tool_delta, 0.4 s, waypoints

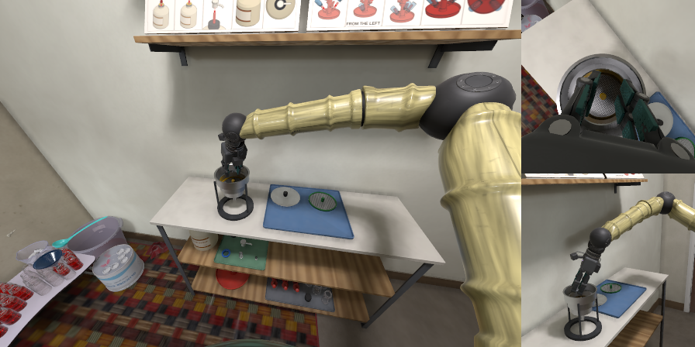R -118 386 601, -20 89 40, 90 1 43, 36. Camera 595, 0 56 83, 100 0 0

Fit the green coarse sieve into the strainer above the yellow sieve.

R498551452496501507516
